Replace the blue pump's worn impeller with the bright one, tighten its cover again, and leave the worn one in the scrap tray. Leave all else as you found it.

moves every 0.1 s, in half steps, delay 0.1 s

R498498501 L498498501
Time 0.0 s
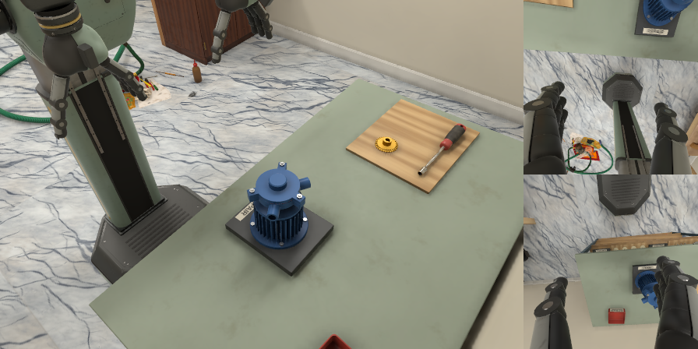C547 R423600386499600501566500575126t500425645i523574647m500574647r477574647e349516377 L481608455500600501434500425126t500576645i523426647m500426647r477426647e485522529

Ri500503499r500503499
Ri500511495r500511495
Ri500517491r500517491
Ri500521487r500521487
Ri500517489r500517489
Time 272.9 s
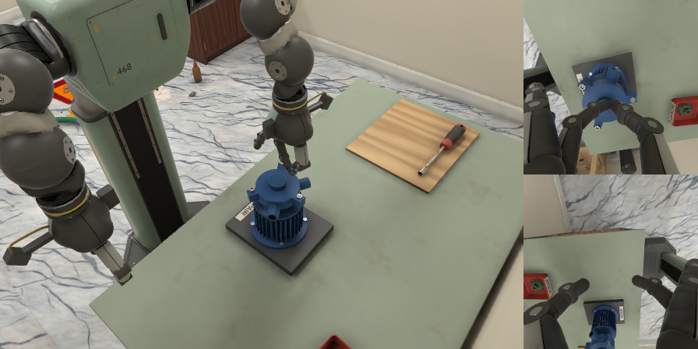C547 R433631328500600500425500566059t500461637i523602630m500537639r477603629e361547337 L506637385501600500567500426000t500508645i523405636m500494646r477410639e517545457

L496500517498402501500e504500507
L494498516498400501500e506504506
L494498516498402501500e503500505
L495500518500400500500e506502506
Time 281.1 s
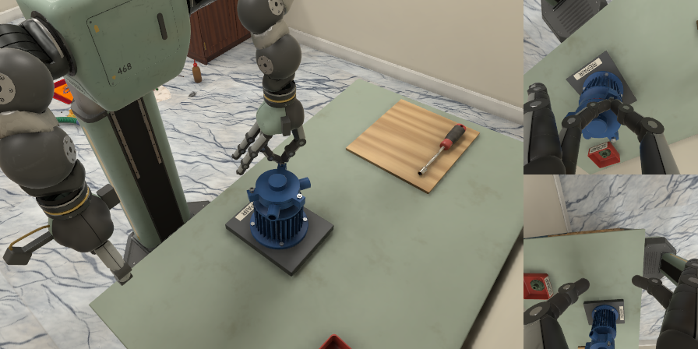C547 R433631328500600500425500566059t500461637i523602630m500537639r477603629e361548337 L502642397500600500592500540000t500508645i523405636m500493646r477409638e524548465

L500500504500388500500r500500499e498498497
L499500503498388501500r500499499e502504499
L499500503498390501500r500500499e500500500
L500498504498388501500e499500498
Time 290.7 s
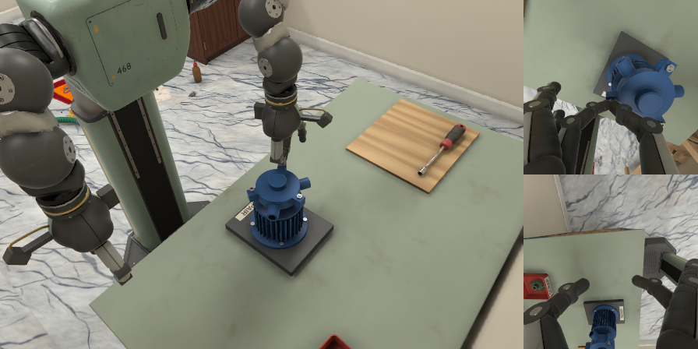C547 R433631328500600500425500566059t500461637i523602630m500537639r477603629e361547337 L503644397501600500449500414000t500505644i523422645m500493645r477422645e513535464

L500512504502616499500e497502492
L500512504502614499500e505510492
L500512504502614499500e502508492
L500512504502614499500
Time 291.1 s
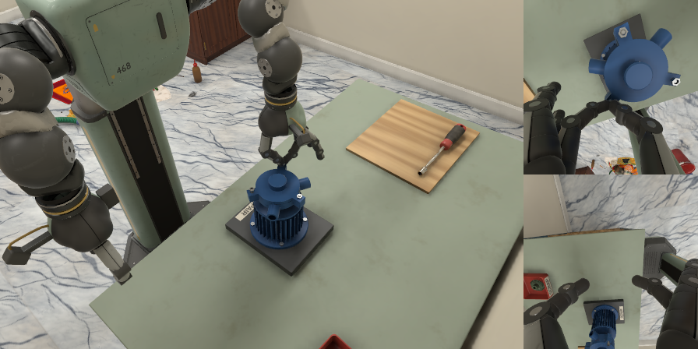C547 R433631328500600500425500566059t500461637i523602630m500537639r477603629e361547337 L503644396500600499400500492000t500505644i523422645m500493645r477422645e513535464

L502510503502614499500
L502510503502604499500
L502510503502566499500
hold
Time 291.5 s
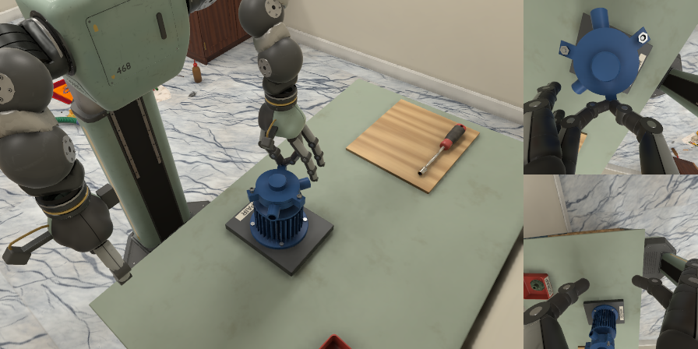C547 R433631328500600500425500566059t500461637i523602630m500537639r477603629e361547337 L503644396500600500413500549000t500505644i523422645m500493645r477422645e509531463

L503510505500506500500
hold
hold
L499496506
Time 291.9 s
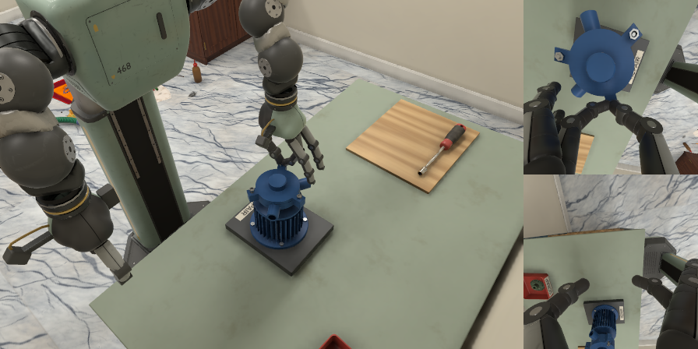C547 R433631328500600500425500566059t500461637i523602630m500537639r477603629e361547337 L503644396500600500413500550000t500505644i523422645m500493645r477422645e509531463

L497484507502494499500
L496484505500456500500
L495490503500412500500
L498498504500392500500e521520499
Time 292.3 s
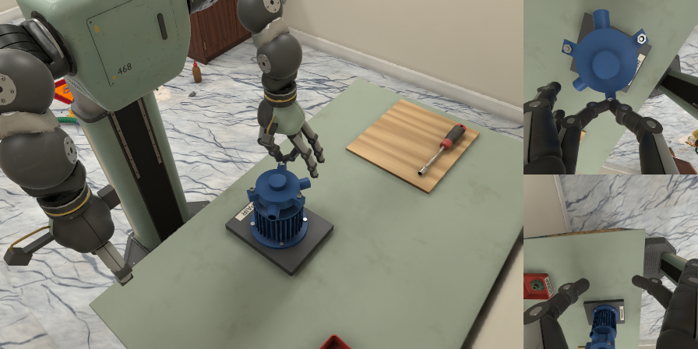C547 R433631328500600500424500566059t500461637i523602630m500537639r477603629e361547337 L502642397500600501400500509000t500506644i523422645m500493645r477422645e510532464

L499500503498390501500
L500500500498390501500
L501500502500388500500
L501500502500390500500e516522495
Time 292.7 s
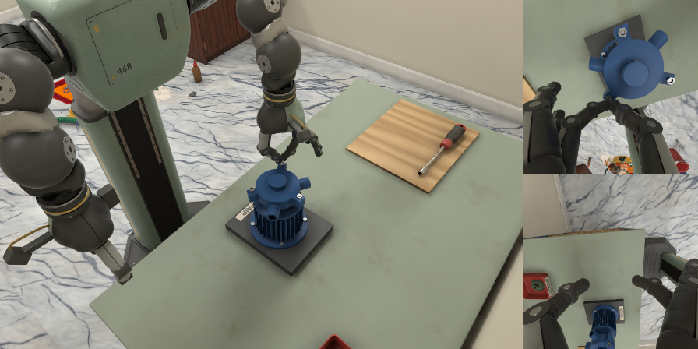C547 R433631328500600500425500566059t500461637i523602630m500537639r477603629e361548337 L502642396500600500420500440000t500506644i523422645m500493645r477422645e515537465

L501500502498388501500t500495498i500507503m500508497r500505502
L499500503498388501500t500499500i500502501m500502500r500502501
L502500503500390500500t500500499i500495498m500501500r500495498
L502502503500390500500i500489495r500490495e512520492
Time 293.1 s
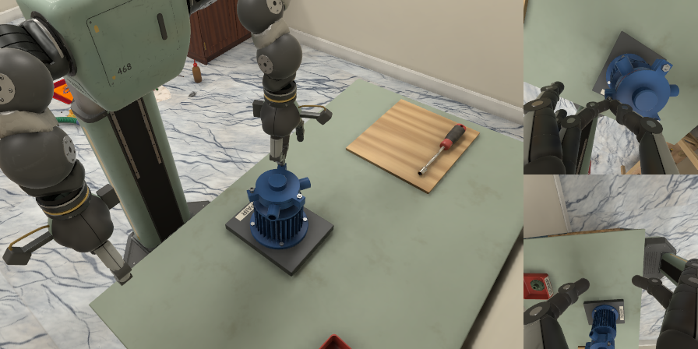C547 R433631328500600500425500566059t500461637i523602630m500537639r477603629e361548337 L503642396500600500491500400000t500507645i523424646m500492646r477423646e520542465

L499500503500390500500i500488494r500489494
L499500503500388500500i500491495r500492495
L500500504498390501500m500502499r500494497
L500500504498390501500i500497498r500496498e513522499
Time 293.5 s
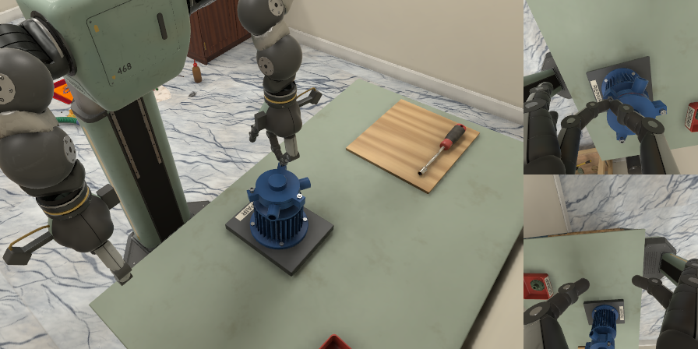C547 R433631328500600500425500566059t500461637i523602630m500537639r477603629e361548337 L503642396500600500567500426000t500508644i523412640m500493646r477412640e523547465

L500500504500390500500i500498499e505512497
L500498504500388500500t500498499i500498499m500502499r500499499e498500497
L499500506500390500500
L499498506498388501500e497496499
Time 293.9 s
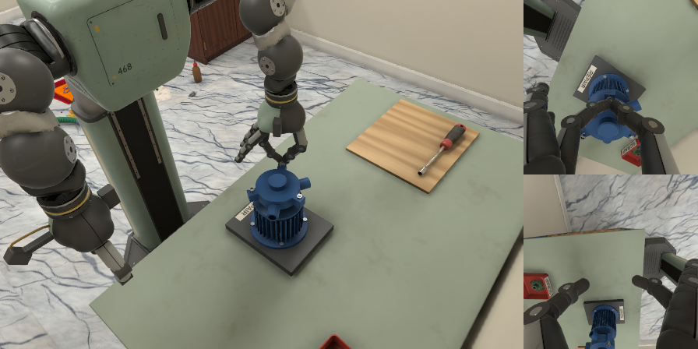C547 R433631328500600500425500566059t500461637i523602630m500537639r477603629e361548337 L503642397500600501599500510000t500508644i523409638m500493645r477409638e524548465

L500500504498388501500e497496499
L500498504498390501500t500497499e501502497
L498500504498390501500m500503499e499500498
L498500504500388500500
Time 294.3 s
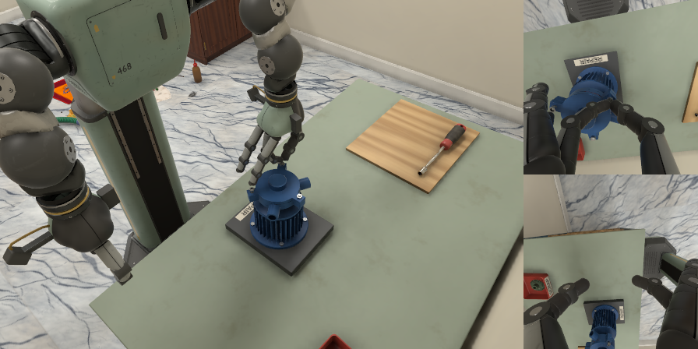C547 R433631328500600500425500566059t500461637i523602630m500537639r477603629e361548337 L503642397500600500559500580000t500507644i523409638m500493645r477409638e524547465

L498498504500388500500e500502496
L498498504498390501500e497496499
L498500504498390501500
L498500504498390501500e509520496
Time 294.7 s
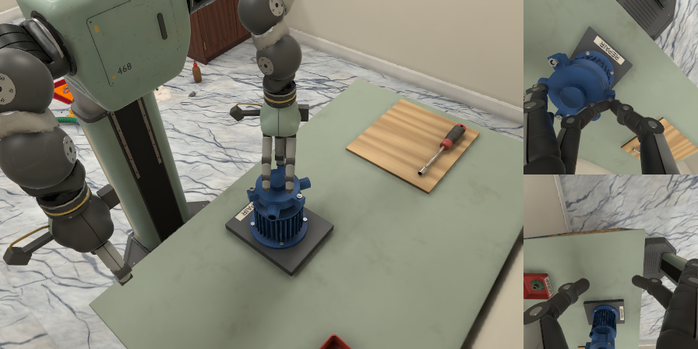C547 R433631328500600500425500566059t500461637i523602630m500537639r477603629e361548337 L502642397500600500491500600000t500507644i523409638m500493645r477409638e524548465

L499502503500396500500
L499512503500436500500e513530491
L498522504500484500500
L498518504500544500500m500502500
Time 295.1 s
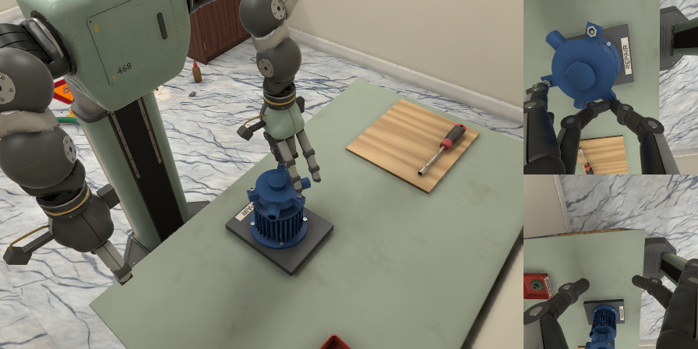C547 R433631328500600500425500566059t500461637i523602630m500537639r477603629e361547337 L503643397500600500446500584000t500507644i523409638m500494644r477409638e526553464

L499516506502590499500t500496499i500499499m500504500
L499514506502608499500t500495499m500505500r500499499e491488497
L500514507503612501500e489484498
L502514506503614501500e488486496
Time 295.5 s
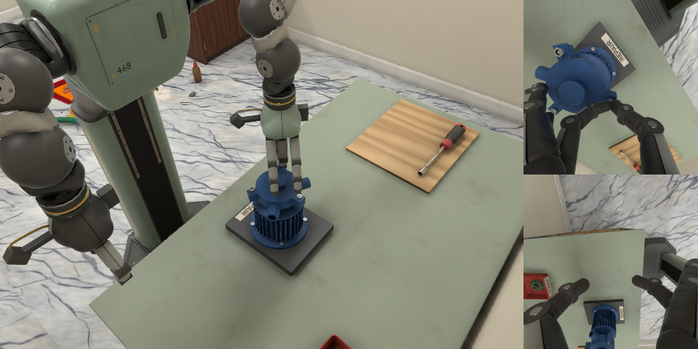C547 R433631328500600500425500566059t500461637i523602630m500537639r477603629e361547337 L503644397501600500514500599000t500508645i523408638m500494644r477409638e524549465

L502514506503614501500e490488495
L502514506502614499500e488486493
L502514503502614499500e486484493
L502514503502616499500e485486491
